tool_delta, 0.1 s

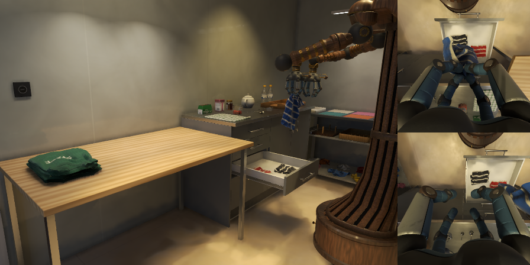R 925 210 2328, 0 100 0, -100 0 -2, 54, tips 0 -37 179, 37 0 179, 0 37 179, -37 0 179. L 736 195 2177, 0 100 1, 1 1 -100, 8, tips 0 16 174, 15 1 173, 0 -12 172, -15 0 173. Base. Camera 1319, 0 22 98, 100 0 0

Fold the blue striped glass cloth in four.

R499499500t500500501i500500501m500500500r500500500 L501499500500500500492t500479486i469499477m500529478r531500478 B500511500
